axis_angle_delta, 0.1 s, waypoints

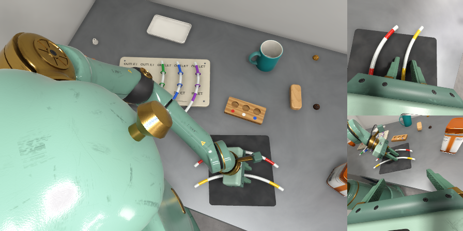R 352 -235 988, 29 78 -55, 91 -41 -9, 110. L 386 -1 872, 44 -32 -84, -60 -80 -2, 30. Base. Camera 123 -71 1823, 15 36 -92, 88 -47 -4

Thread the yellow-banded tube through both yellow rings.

right position: 0.0 0.0 0.0
left position: 0.0 0.0 0.0; rotation: -0.01 -0.05 1.00 0.5; gripper: 0.0
base: 0.0 0.0 0.0
